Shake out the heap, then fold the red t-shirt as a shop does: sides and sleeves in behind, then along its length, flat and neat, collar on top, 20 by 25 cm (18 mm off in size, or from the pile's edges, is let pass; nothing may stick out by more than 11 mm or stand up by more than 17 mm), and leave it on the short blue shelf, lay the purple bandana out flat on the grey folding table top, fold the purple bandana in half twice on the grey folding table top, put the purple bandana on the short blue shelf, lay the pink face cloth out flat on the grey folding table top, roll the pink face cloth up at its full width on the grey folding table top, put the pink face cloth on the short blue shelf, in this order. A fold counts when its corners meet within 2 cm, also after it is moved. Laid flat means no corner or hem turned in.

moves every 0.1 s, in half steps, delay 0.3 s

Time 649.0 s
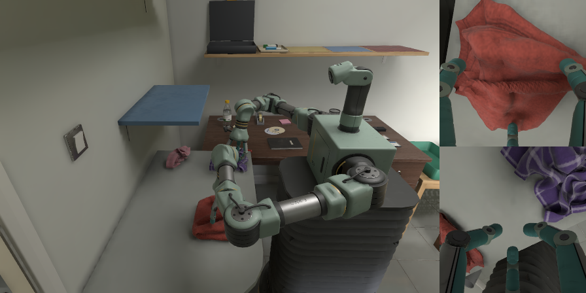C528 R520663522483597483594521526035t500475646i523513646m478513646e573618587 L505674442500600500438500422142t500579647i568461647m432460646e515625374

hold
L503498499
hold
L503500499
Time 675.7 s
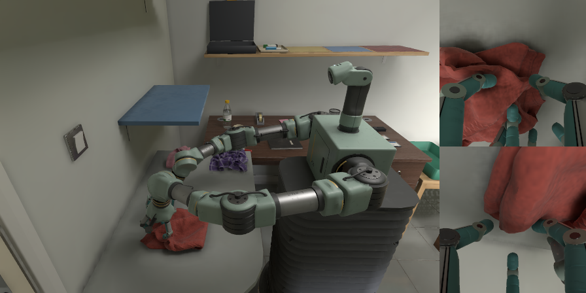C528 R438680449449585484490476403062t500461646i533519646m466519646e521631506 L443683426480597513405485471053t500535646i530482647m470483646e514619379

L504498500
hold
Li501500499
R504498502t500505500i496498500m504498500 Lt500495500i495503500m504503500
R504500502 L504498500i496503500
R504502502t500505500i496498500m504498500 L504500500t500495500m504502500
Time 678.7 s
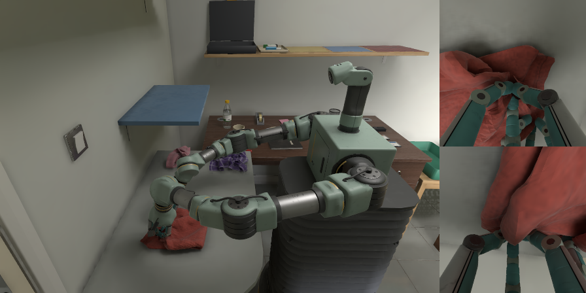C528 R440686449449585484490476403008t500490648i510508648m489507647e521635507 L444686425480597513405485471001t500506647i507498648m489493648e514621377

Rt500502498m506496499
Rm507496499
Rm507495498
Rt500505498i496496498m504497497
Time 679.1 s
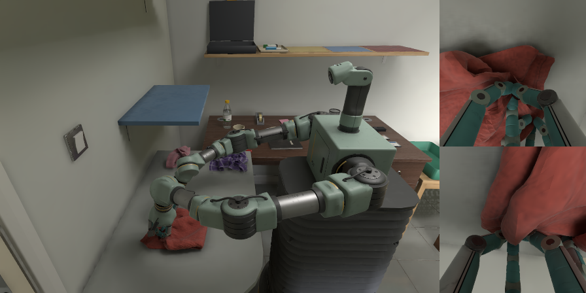C528 R440686449449585484490476403006t500490648i510508648m492505648e521635507 L444686425480597513405485471000t500506647i506498648m490493648e514621377

Rt500513494i487491492m514491490
Rt500521488i476485483m524485481
Rt500527482i470480474m531481471
hold
Ri475480477
Rm530481472
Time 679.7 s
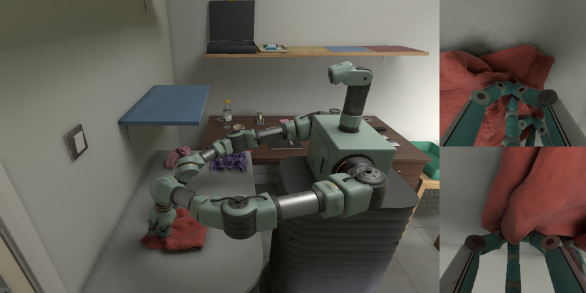C528 R440686449449585484490476403002t500491647i507507647m494505648e521635507 L444686425480597513405485471000t500506647i506498648m490493648e514621377

R504492500 L504494500
R504486502500498500500 L505486498
R505474503 L506474497502500501500
R506464506 L509464496
R508456507 L511458492
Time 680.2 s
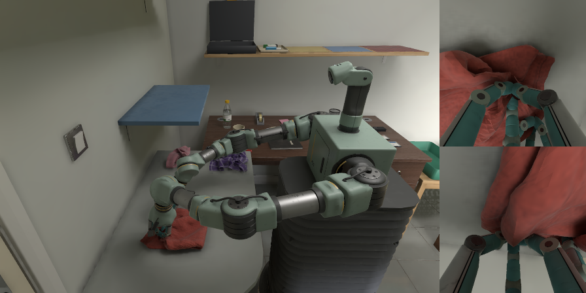C528 R440686449449585484490476403000t500491647i503508645m495504648e521635507 L444686425480597513405485471000t500506647i506498648m490493648e514621377

R511456508499500502500 L515456490
R515456510501500503500 L516456488
R518456512 L517456489
R521458511501500503500 L518458487
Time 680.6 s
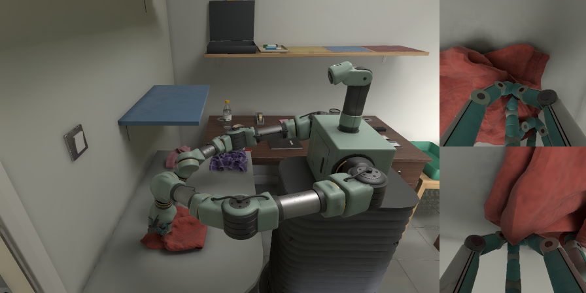C528 R440681450449585484491476403000t500491647i503508645m495504648e521632509 L445681424480597514406484471000t500505647i506498648m490493648e515618375

R523460512500500504500 L518458487
R521466511 L518466487
R519472511501500503500 L515470490
R514482508 L512482495
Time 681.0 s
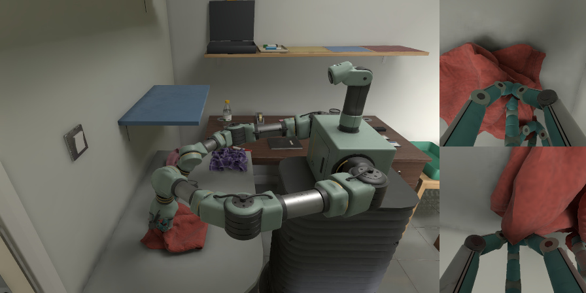C528 R443675451448584484492476403000t500491647i503508645m495504648e521628513 L447675422480597514406484471000t500505647i506498648m490493648e516614371

hold
hold
hold
hold
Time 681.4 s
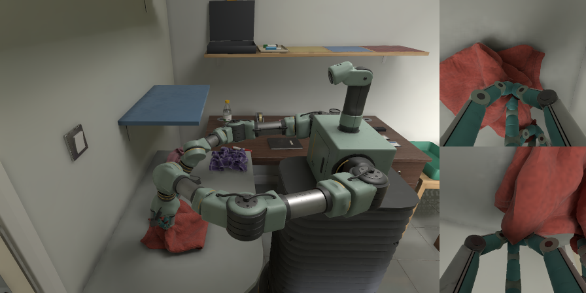C528 R446670453447583484492476403000t500491647i503508645m495504648e521626517 L450670420480597514406484471000t500505647i506498648m490493648e517611367

hold
hold
hold
hold
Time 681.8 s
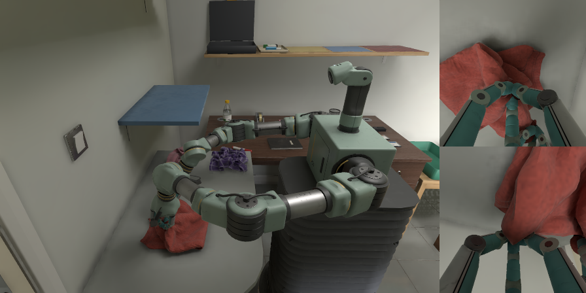C528 R446670453447583484492477403000t500491647i503508645m495504648e521626517 L450670420480597514405485471000t500505647i506498648m490493648e517611367

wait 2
R504496502 L504494500
R510492503500502504500 L505488498
R519486506501502507500 L506480497
R531476510500502512500 L510468494
R538468514500502516500 L515460492
R543464517499502515500 L521456491498500499500
R545464518498500512500 L524458490499500497500
R544466519495500509500 L524460490498500495500
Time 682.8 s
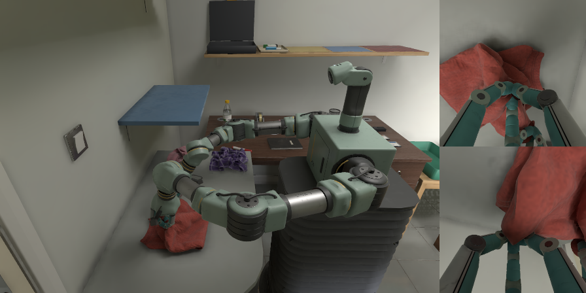C528 R447669453445582485492477403000t500491647i503508645m495504648e521625520 L450668420480597514405485471000t500505647i506498648m490493648e517610366

R542466519493498508500 L525466491
R537470516 L524470493498500495500
R529476514495498504500 L521476495
R519484508 L515484497
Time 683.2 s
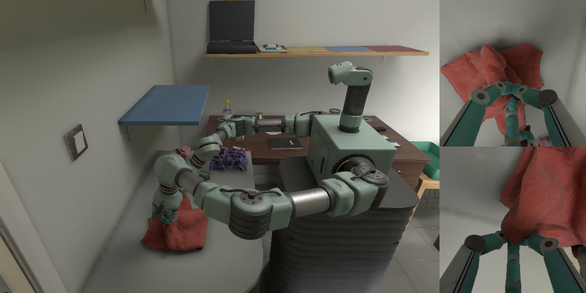C528 R455662456438577485493475403000t500491647i503508645m495504648e523624528 L453661418481597513405485471000t500505647i506498648m490493648e518605363

hold
hold
hold
hold
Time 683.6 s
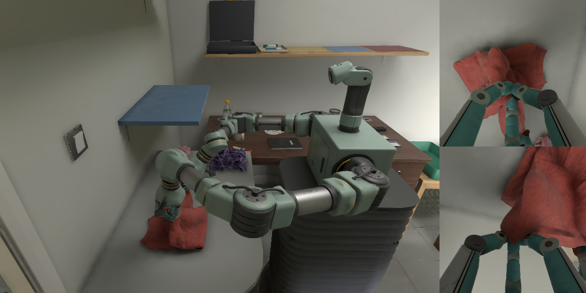C528 R460658458435574482495472404000t500491647i503508645m495504648e525623533 L457657417483598513405487471000t500505647i506498648m490493648e519602362

B494500500
B480500500
L506496501500500500500 B464500500
B452500500
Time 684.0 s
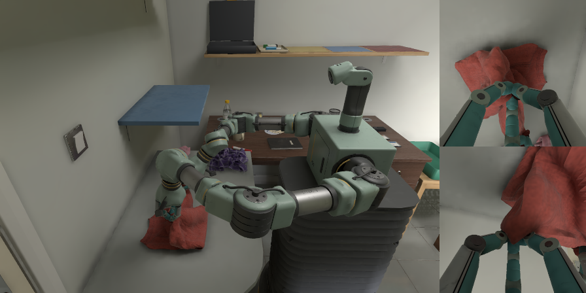C528 R460658458436574482495472404000t500491647i503508645m495504648e525623534 L457657417483598513405488471000t500505647i506498648m490493648e519602362

B449500500
B454500500
B468500500
hold
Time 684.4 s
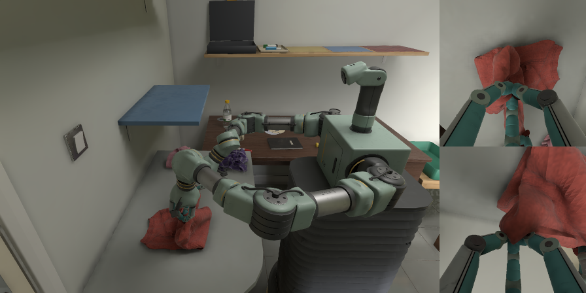C528 R475658457435574481495472404000t500491647i503508645m495504648e537623533 L472657416484598513405488471000t500505647i506498648m490493648e532602360

hold
hold
hold
R513488500499500502500
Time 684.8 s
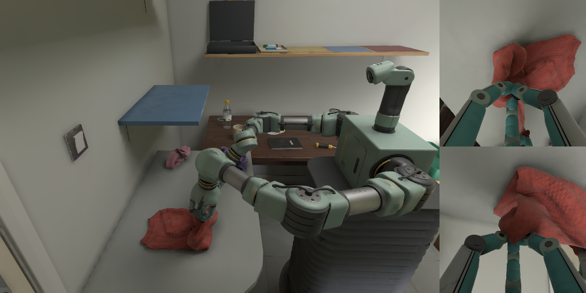C528 R487657457435574482495472404000t500491647i503508645m495504648e551623532 L484656415483598513405487471000t500505647i506498648m490493648e545603361

hold
hold
hold
R497502501
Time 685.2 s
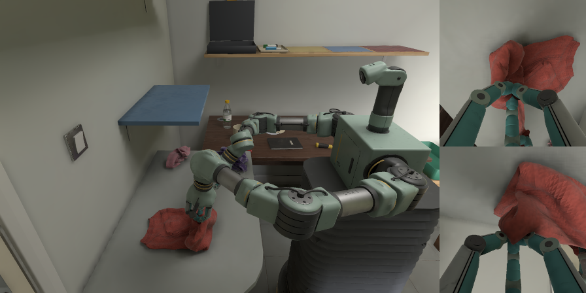C528 R485658457436574481495472404000t500491647i503508645m495504648e550623532 L482657415484598513405488471000t500505647i506498648m490493648e545602360

hold
hold
hold
hold
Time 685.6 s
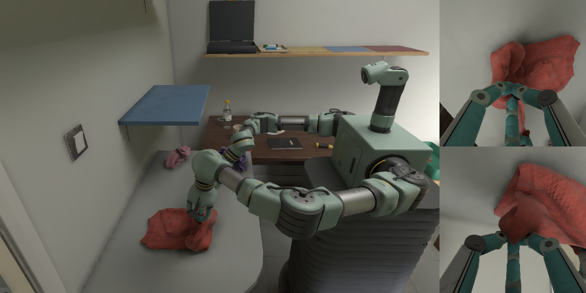C528 R485658457436574481495471404000t500491647i503508645m495504648e550623532 L482657415484598513405488471000t500505647i506498648m490493648e545602360

R505490507499498493500 L505490498499500497500
R508482511497498485500 L508482498496500495500
R515470519494496474500 L516472495493500492500
R523464524493494467500 L524466493491500488500
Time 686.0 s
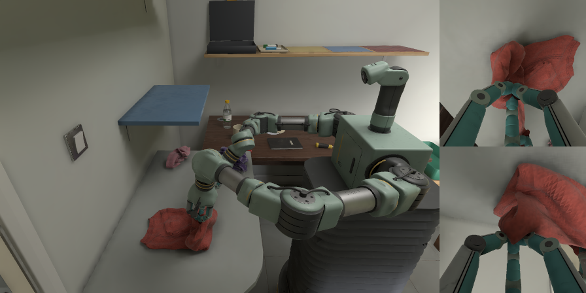C528 R485658457436574481495471404000t500491647i503508645m495504648e550623532 L482657415484598513405488471000t500505647i506498648m490493648e545602360

R530462528494492460500 L532464492492500486500
R535466528495492459500 L533466493490500485500
R538470526499494456500 L538470493490500485500
R541476525501494457500 L540476494487500486500
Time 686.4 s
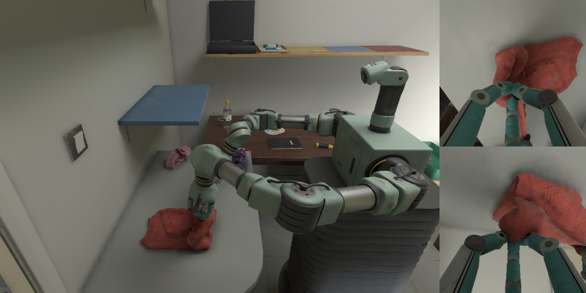C528 R488654459448582477493470405001t500491647i503508645m495505648e550620534 L485653414489599509404492472000t500505647i506498648m490493648e545599361

R539482521504496463500 L540482494488500489500
R533488515504496472500 L534488496491500491500
R522494510502498483500 L523492496494500494500i469517472
hold
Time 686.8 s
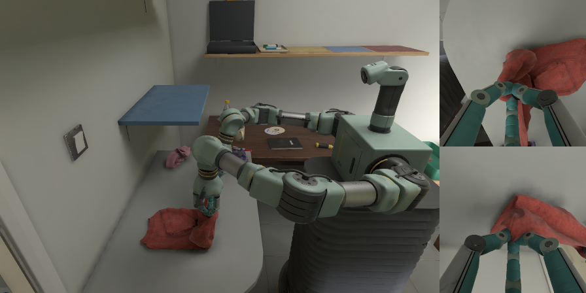C528 R493651463468591475489470405000t500491647i503508645m495505648e550613535 L490649413496600504404497472000t500505647i506498648m490493648e545594363

R504498505502500496500
hold
hold
hold
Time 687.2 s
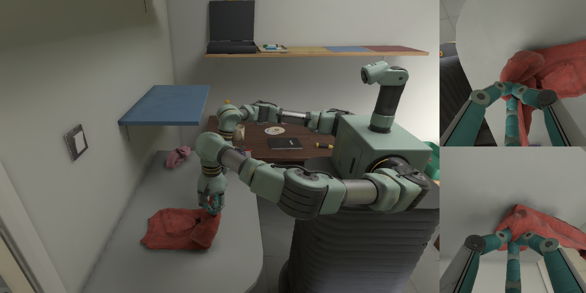C528 R498649464480595475487472405001t500492647i503509645m494505648e550611534 L494647413500600500404500472000t500505647i506497648m490493648e546591363

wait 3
R511504504501498503500 L513502498501500503500
R523508504502492505500 L526508498503500506500
R539514503504486509500 L546514500509500509500
R551518503505482512500 L559520500511500513500
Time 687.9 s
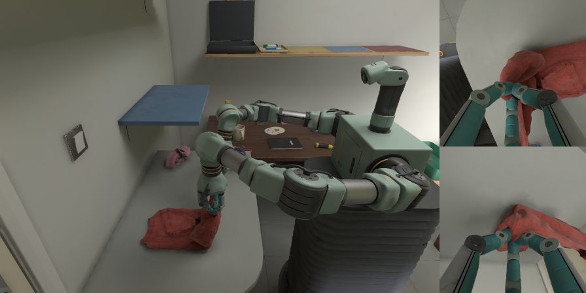C528 R498649464481595475487473405001t500492647i503509645m494505648e550610534 L494647413500600500404500472000t500505647i506497648m490493648e546591364

R558524502507480513500 L568526501513500514500
R562528504505478512500 L568530501513500514500
R563532502505478512500 L568534501512500511500
R562536504506476510500m531481472 L566536500509500509500
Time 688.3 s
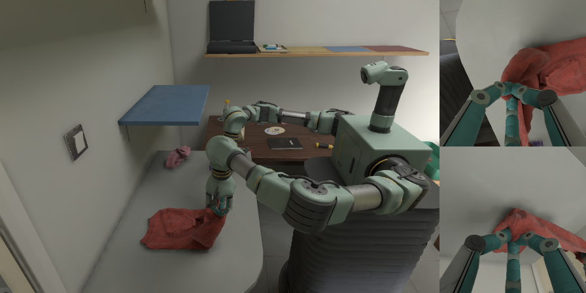C528 R503651464479595475495474404001t500492647i503509645m494505648e551612537 L500650413496600504404497472000t500505647i506497648m490493648e548594356

R560540503506476510500 L564540500507500508500
R560542503504476509500 L562540500507500508500
R558544502504476509500 L559544500508500507500
R557546504504476509500 L557548499508500507500
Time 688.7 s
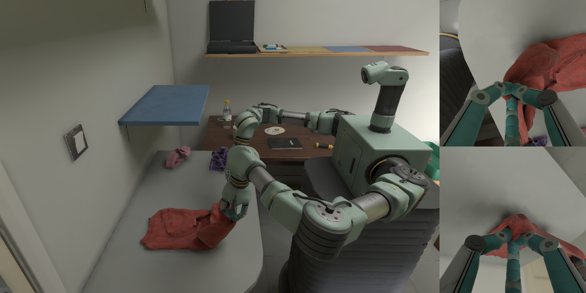C528 R514657464475594475510477403001t500491647i503509645m494504648e554616542 L512656413488599511404492472000t500505647i506497648m490493648e552600346

R554550502504476509500 L553550499508500507500
R551552503504474509500 L551554498506500506500
R546554503505474512500 L547556498506500506500
R544554503505472512500 L545558497506500506500
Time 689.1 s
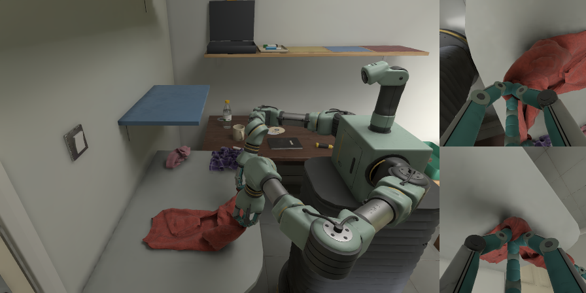C528 R523664464474593474525480405000t500491647i503509645m494504648e556620546 L521664414484598515405489472000t500505647i506497648m490493648e556606340

R539556503505472512500 L542560498505500507500
R538554502506472510500 L539560499506500506500
R530548503506476510500 L532552499504500505500
R524538502504482509500 L526542498
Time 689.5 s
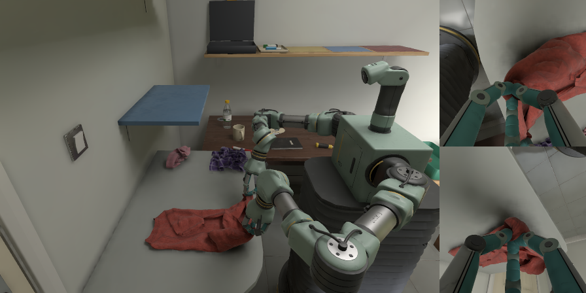C528 R530673464472592472540484410001t500491647i502509645m494504648e558626549 L528673413481596519405486471000t500505647i506497648m490493648e559614335

L517524498501500503500
R508510502
R504502502500498500500
hold
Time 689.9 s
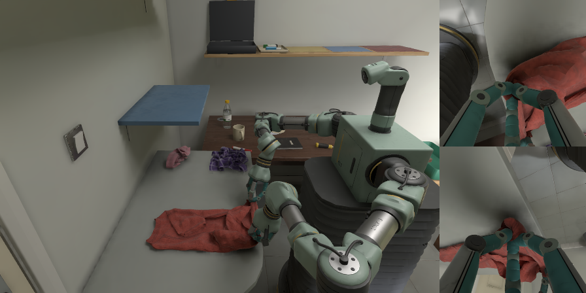C528 R534681464472591471551489415001t500491647i502508645m494504648e560631551 L533681413478595521406485471000t500505647i506497648m490493648e561620333

hold
hold
R504500497504494502500 L503500499
R506502494504488505500 L504502500
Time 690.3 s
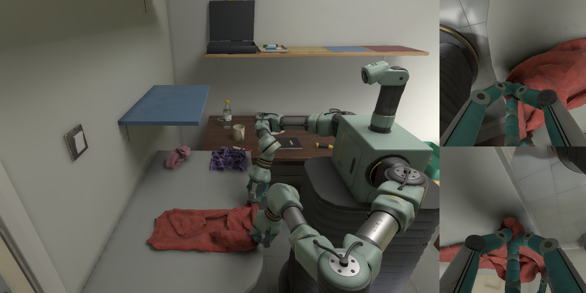C528 R535682464472591471553489416000t500491647i502508645m494504648e560632551 L534683413478595521406484471000t500505647i506497648m490493648e561621332

R509504487508478507500e488486484 L507504499
R512504482510472508500 L510504499
R513504475511466508500 L512504500
R514504474513466509500 L512504500
R514506474513464509500 L513506500
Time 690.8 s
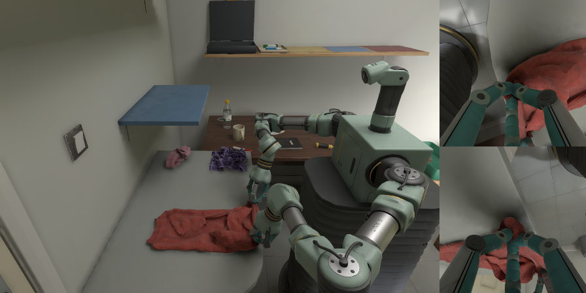C528 R536683463472591471558492419000t500491647i502508645m494504648e560631550 L534683413477595521406484471000t500505647i506497648m490493648e561622332

R513506475513466509500 L512506500501498498500
R511504479510470508500 L511504501
R510504482508478507500 L508502502
R506500489504486505500
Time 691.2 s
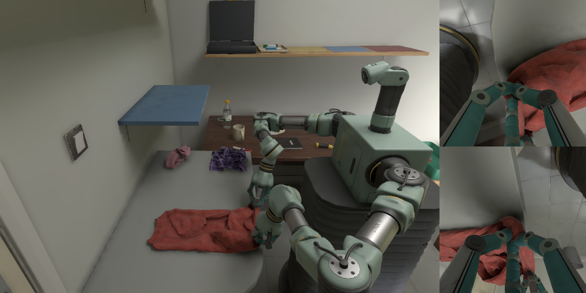C528 R537684459473592472572500431000t500491647i502508645m494504648e556628545 L535684413477595521406484471000t500505647i506497648m490493648e562623332

hold
hold
R504498502
hold
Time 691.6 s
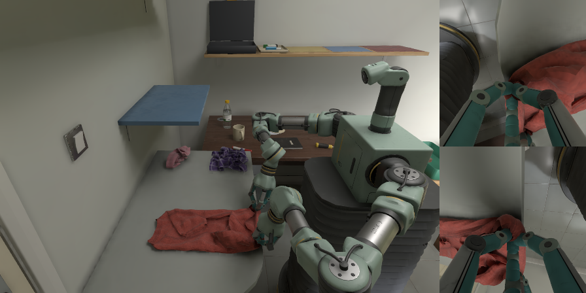C528 R539685456473593473581506442000t500491647i502508645m494504648e554626541 L536685413478595521406485470000t500505647i506497648m490493648e562623332

hold
B496500500
B485500500
R504496502500500500500 B469500500
L512494500501500503500 B454500500
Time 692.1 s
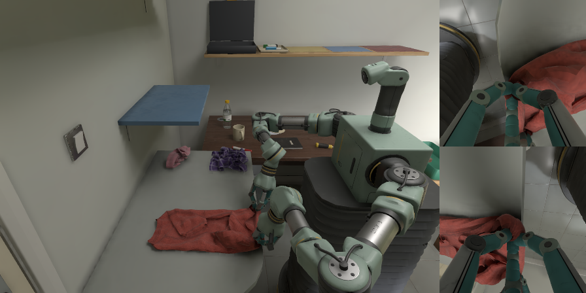C528 R539685456473593473582507443000t500491647i502508645m494504648e554626541 L537686413478595521406485470000t500505647i506497648m490493648e562623332

B444500500
B440500499
B442500499
B451500500
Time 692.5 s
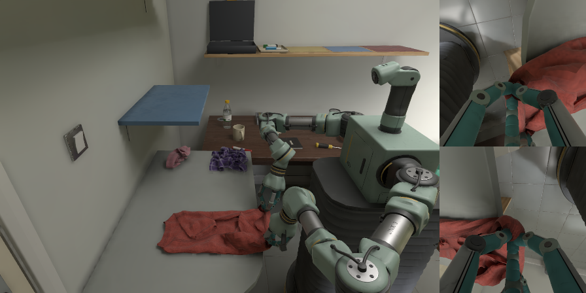C528 R552685455474593473582507443000t500491647i502508645m494504648e565626541 L550686412478595522406485470000t500505647i506497648m490493648e573623331

B465500500
B482500500
hold
L495500502
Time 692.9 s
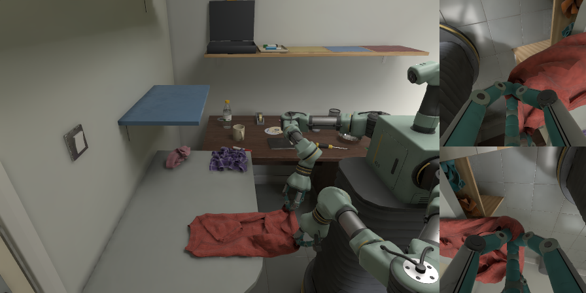C528 R573684454473592473582507443000t500491647i502508645m494504648e588626539 L571685411477595522406484470000t500505647i506497648m490493648e596624330

hold
hold
hold
hold
